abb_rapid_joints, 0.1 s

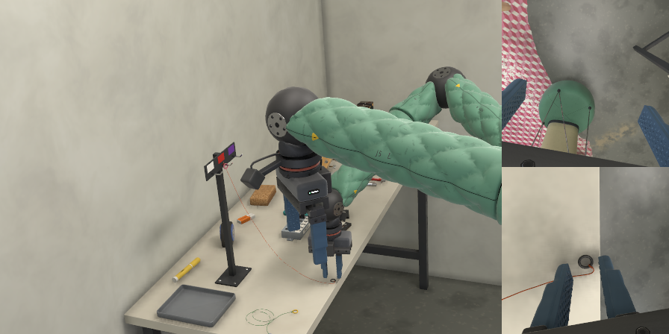R joints 23 104 -44 121 -90 66 -36, 499 -632 27, 0 0 -100, -86 51 0, 27. L joints 128 22 -103 83 124 -97 59, 770 -4 515, 0 0 -100, 0 -100 0, 110. Torso joints 585. Camera 1086 964 1078, -22 -89 -39, -95 28 -11
T_ROB_R: MoveAbsJ [23.0,103.5,-43.5,120.9,-89.5,66.4,-35.7], vmax, fine, tool0;
T_ROB_R: g_MoveTo 26.9;
T_ROB_L: MoveAbsJ [128.3,21.7,-102.9,82.8,124.5,-96.7,59.1], vmax, fine, tool0;
T_ROB_L: g_MoveTo 110.0;
Set_torso [584.8];

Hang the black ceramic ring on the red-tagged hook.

T_ROB_R: MoveAbsJ [22.5,102.9,-43.9,120.7,-90.3,65.8,-35.0], vmax, fine, tool0;
